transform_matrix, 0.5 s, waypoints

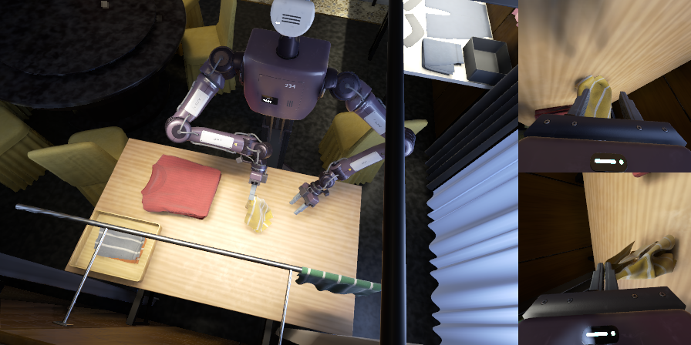R 423 -33 1063, 74 -5 -67, -67 -1 -74, 3. L 365 168 907, 53 -53 -67, 84 42 34, 54. Base. Camera 905 52 2265, -45 -6 -89, -21 98 4
right matrix: -0.033 -0.672 0.740 0.423 -0.999 -0.005 -0.050 -0.033 0.037 -0.741 -0.671 1.063; gripper: 0.003
left matrix: -0.100 0.842 0.529 0.365 0.740 0.419 -0.526 0.168 -0.665 0.339 -0.666 0.907; gripper: 0.054
base: 0.000 0.000 0.000

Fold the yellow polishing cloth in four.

right matrix: -0.035 -0.670 0.742 0.423 -0.999 -0.003 -0.050 -0.033 0.036 -0.743 -0.669 1.063; gripper: 0.004
